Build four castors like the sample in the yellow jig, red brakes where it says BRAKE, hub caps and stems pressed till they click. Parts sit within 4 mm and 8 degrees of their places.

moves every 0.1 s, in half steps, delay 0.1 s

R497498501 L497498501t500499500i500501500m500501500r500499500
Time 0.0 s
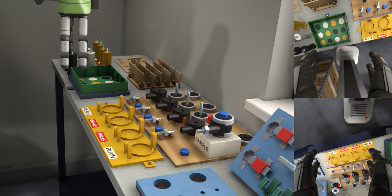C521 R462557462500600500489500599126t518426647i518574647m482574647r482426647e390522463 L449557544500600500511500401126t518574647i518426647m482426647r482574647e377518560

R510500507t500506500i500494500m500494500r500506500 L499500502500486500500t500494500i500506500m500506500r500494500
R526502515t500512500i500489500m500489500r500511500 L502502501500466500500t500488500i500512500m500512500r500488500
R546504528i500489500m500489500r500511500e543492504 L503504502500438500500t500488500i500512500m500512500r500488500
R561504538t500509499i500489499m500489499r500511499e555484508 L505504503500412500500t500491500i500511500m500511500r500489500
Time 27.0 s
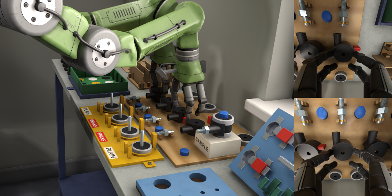C521 R534602496510599504465500594043t518471646i518530646m482523645r482477645e472548440 L519600535510599503466500594043t518530647i518471646m482479645r482521645e440549512

R498458499 L499482497
R498446496 L498474496
R492444487 L492456490
R473452458 L473454461i500509498m500499500r500501500
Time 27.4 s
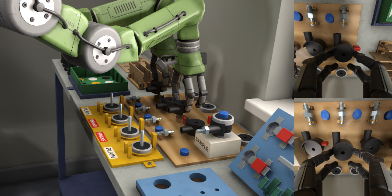C521 R534595496510599504465500594043t518471647i518530646m482521645r482479645e473546440 L520595534510599503466500594043t518530647i518471646m482480645r482520645e440547512

R452464427 L451464429i500508498
R439480407 L438478409t500494499
R437492400 L436490402m500499500r500501500
R438500399 L436500402
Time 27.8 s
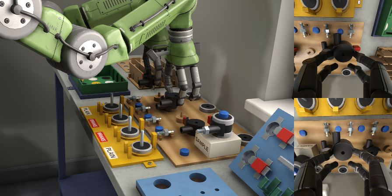C521 R526587484510599505465499594043t518471647i518530646m482521645r482479645e465548431 L512587522510599504466500594043t518530647i518471646m482479645r482521645e432547507

R438502401e461508457 L437502403e440504479
R437502403 L437504403e442502486
R438506406 L438504409t500493498i500510498m500501500r500499500
R450514423 L451512429
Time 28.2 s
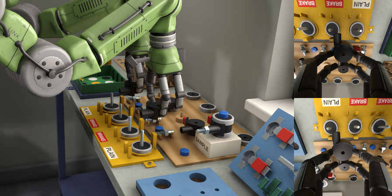C521 R513587463510599505465499594043t518471647i518530646m482521645r482479645e450552416 L499587502510599504466500594043t518530647i518471646m482479645r482521645e419549502

R467520449e451486465 L467520452e484508499
R483518474 L484516477
L496506492
hold
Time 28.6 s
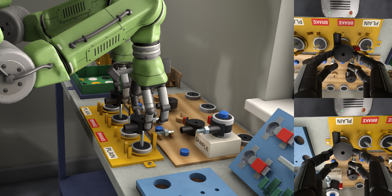C521 R506590451510599505465499594043t518471647i518530646m482521645r482479645e439551408 L492590491510599504465500594043t518529646i518471646m482480645r482520645e413550502

hold
R500504500497500505500e512510508 L500506500499502504500e508510498
R500510500494500508500 L500512500498502506500e514508497
R500514500496500507500 L500516500
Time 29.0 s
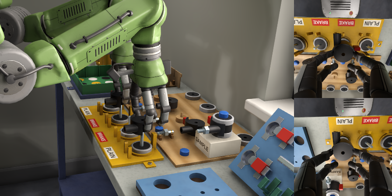C521 R506591452509600503465500594043t518471647i518530646m482521645r482479645e440551408 L492591491509600503466500594043t518529646i518471646m482480645r482520645e414551502

R500516500 L500516500
R497526501 L498524499
R497532501 L498530499
R498534499 L498534499
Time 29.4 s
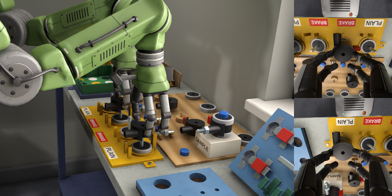C521 R506595452506600501465501594043t518471647i518530646m482521645r482479645e441553409 L492595491507600503466500594043t518529646i518471646m482480645r482520645e414553502

R498530499 L497532501
R498522499 L498522499
R497516501 L498514499
R498508499 L498508499
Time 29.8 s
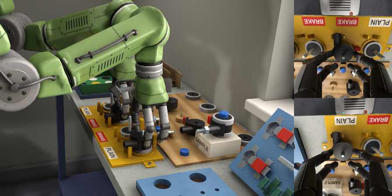C521 R506601452506600501465501594043t518471647i518530646m482521645r482479645e440555409 L492601491507600503466500594043t518529646i518471646m482480645r482520645e413555502

hold
L497502501
hold
Rt500505499i500493499 L497502501502500501500t500495499i500507499
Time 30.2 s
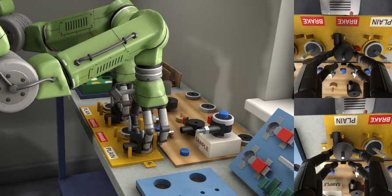C521 R506602451506600501465501594043t518471647i518530646m482521645r482479645e440555409 L492602491507600503466500594042t518530646i518471646m482480645r482520645e413555502

Rt500502500i500498500 Lt500498500i500502500
R500498500t500499500i500501500m500501500r500499500 L497500501t500501500i500499500m500499500r500501500
Rt500499500i500501500m500502500r500498500 L497498501t500502500i500499500m500498500r500502500
R499496502t500498500i500502500m500503500r500497500 L497496501t500502500i500498500m500497500r500503500
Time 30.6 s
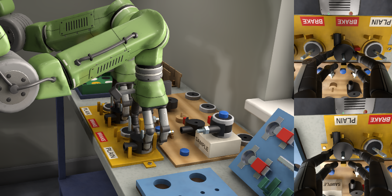C521 R506602451506600501465501594045t518470647i518531646m482521645r482479645e440555409 L492602491506600503467499594045t518531647i518470647m482480645r482520645e413555502

R497486501t500497500i500502500m500503500r500497500 L500488500t500503500i500498500m500497500r500503500
R499474502501498498500t500494500i500506500m500508501r500492501 L500476500t500505500i500495500m500492501r500508501
R504462505504486498500t500490500i500511500m500515502r500485502 L507466504t500508500i500492500m500486501r500514501
R508458513506474494500t500492500i500509500m500515502r500485502 L516460513501500498500t500505500i500494500m500486501r500514501
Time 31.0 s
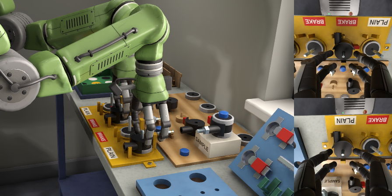C521 R506599452506600502463500593053t518465647i518534646m482526645r482473645e440555409 L492599491506600503466499594052t518535647i518467647m482474645r482526645e414555502

R518464524507468493500i500505500m500511501r500489501 L527466521m500490501r500510501
R526476534507466493500m500506500r500494500 L536480526
R531486540509464494500 L541492529
R532496543509464494500 L543496529499498497500m500499500r500501500
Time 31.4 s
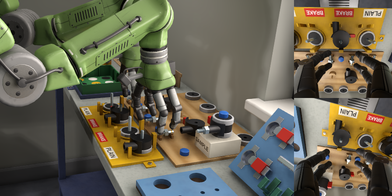C521 R511592457509599509443498582066t518459647i518541647m482540647r482460647e443553411 L498593495507600504467499594061t518539647i518462646m482462646r482538646e419552501

R533498541509466494500 L543498529
R531498540507466493500 L542498530
R531498540508466491500 L541498529
R532500543510466492500 L541498529501500498500
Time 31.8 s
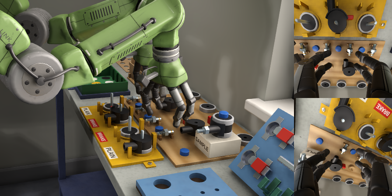C521 R518592466510598517424497565066t518459647i518541647m482540646r482459647e449553415 L508593502508600503466500594061t518539647i518462646m482462646r482538646e427551502

R536498540510466492500 L542498530
R538498537510466492500 L542498530
R541498529508466491500 L542500530499500497500
R544498524507464493500 L542498528
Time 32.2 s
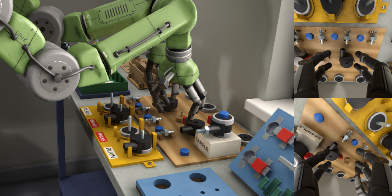C521 R526592475510596526410497544066t518459647i518541647m482540646r482459646e456553419 L517593508508600503466500594061t518539647i518462646m482462646r482538646e436550503

R548502518509466494500 L541502529
R548504511509468494500 L539504528501498498500
R534510506506480494500 L528510519
R518516502 L515514510
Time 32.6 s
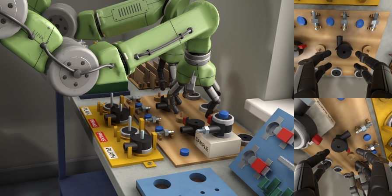C521 R536593479506594533402499521066t518459647i518541647m482540646r482459646e464552422 L526594514509600503465500594061t518539647i518462646m482462646r482538646e444548506

L502510504
L499502502
R497498501
hold
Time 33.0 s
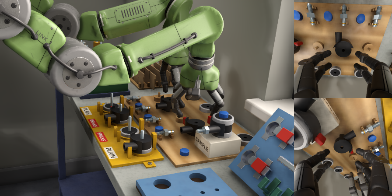C521 R537595479507594534402500520066t518459647i518541647m482540646r482459646e466552423 L527596515509600504465500594061t518539647i518462646m482462646r482538646e445548506

R500504500t500503500i500497500m500497500r500503500 L498502499t500497500i500503500m500503500r500497500
R497520501t500508500i500492500m500492500r500508500 L496520499t500492500i500508500m500508500r500492500
R496536499t500512500i500488500m500488500r500512500 L496536499t500498500i500502500m500502500r500498500
R494530501t500502500i500498500m500498500r500502500 L496530499t500495499i500507499m500507499r500493499
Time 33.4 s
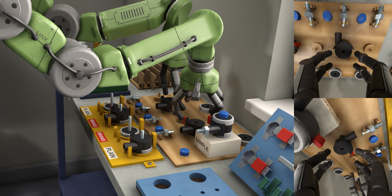C521 R537598479507594534402500520057t518464647i518537647m482536647r482463647e466553423 L527599515509600503465500594052t518534647i518466647m482466647r482534647e445548506

R497512501t500505499i500492499m500492499r500508499 L497512501501502498500t500498500i500502500m500502500r500498500
Rt500507498i500489498m500490498r500510498 Lt500495500i500505500m500505500r500495500
R498500499t500509498i500488498m500489498r500511498 Lt500496501i500504501m500504501r500496501
Rt500509498i500489498m500492498r500508498 Lt500499500i500501500m500501500r500499500
